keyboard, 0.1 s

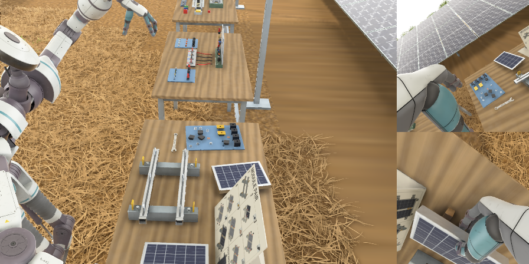R -60 1163 793, 2 14 99, 0 99 -14, 17, tips 22 41 152, 33 77 154, 9 78 154. L -282 642 1815, 0 100 0, -100 0 2, 119, tips 21 14 152, 30 -130 154, 6 -130 154. Base. Camera 1232, 1 56 83, 100 -2 0

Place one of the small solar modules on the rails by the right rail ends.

R> r5 x16 thumb 0 2 0 index 0 -1 0 middle 0 -1 0
